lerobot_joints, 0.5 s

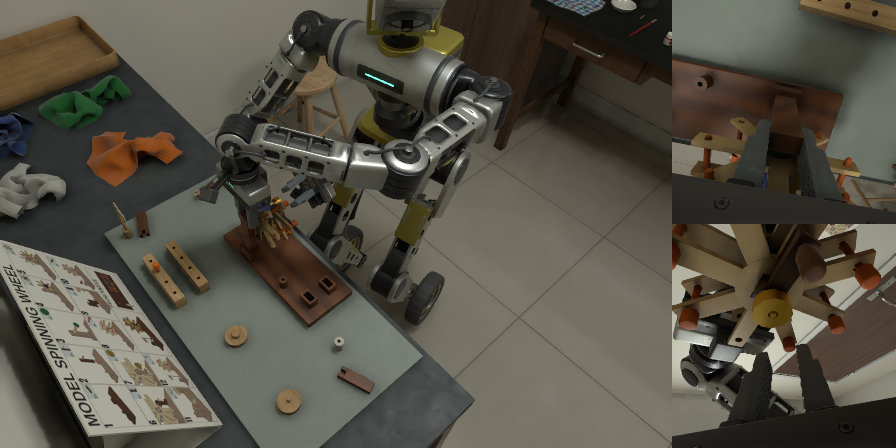R joints 35 24 -83 123 -72 -76 36, 415 -4 169, 91 17 38, 15 71 -69, 24. L joints 94 -2 -81 60 87 -99 50, 499 -52 144, 3 0 -100, -23 -97 0, 25. Torso joints 306. Base. Camera 944 473 938, -52 -36 -77, -59 81 2
{"right_j1.pos": 35.3, "right_j2.pos": 24.2, "right_j3.pos": -82.8, "right_j4.pos": 122.6, "right_j5.pos": -72.0, "right_j6.pos": -76.2, "right_j7.pos": 36.2, "right_grip.pos": 21, "left_j1.pos": 94.0, "left_j2.pos": -2.2, "left_j3.pos": -80.6, "left_j4.pos": 60.4, "left_j5.pos": 87.4, "left_j6.pos": -99.2, "left_j7.pos": 49.6, "left_grip.pos": 23, "t1.pos": 306.0, "forward.pos": 0.0, "left.pos": 0.0, "turn_left.pos": 0.0}

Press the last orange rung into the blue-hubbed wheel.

{"right_j1.pos": 33.2, "right_j2.pos": 50.7, "right_j3.pos": -79.4, "right_j4.pos": 137.3, "right_j5.pos": -71.1, "right_j6.pos": -72.4, "right_j7.pos": 61.6, "right_grip.pos": 21, "left_j1.pos": 93.8, "left_j2.pos": -2.4, "left_j3.pos": -80.6, "left_j4.pos": 60.0, "left_j5.pos": 87.8, "left_j6.pos": -99.5, "left_j7.pos": 49.1, "left_grip.pos": 0, "t1.pos": 305.2, "forward.pos": 0.0, "left.pos": 0.0, "turn_left.pos": 0.0}
